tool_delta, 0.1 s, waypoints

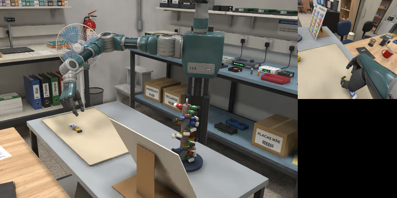R -305 504 1252, 41 91 -11, -25 -1 -97, 23, tips 15 20 124, 15 74 125, 6 43 74, -10 40 66, -22 39 59. Base. Camera 1457, 1 33 94, 100 -2 0

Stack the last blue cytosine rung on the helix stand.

R469492510504499493499t500500500i500499500m500500500r500500500l501500500 B500500500
